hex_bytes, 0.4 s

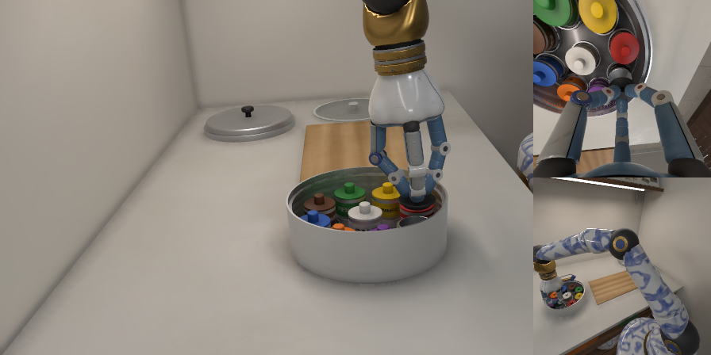R 157 292 656, 9 99 -6, 81 -11 -58, 8, tips 0 -11 146, 11 6 146, -10 6 146. Base. Camera 388, -4 37 93, 99 10 0

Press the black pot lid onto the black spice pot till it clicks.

8087D3962800800800FFF800800800800800800800800800800800800
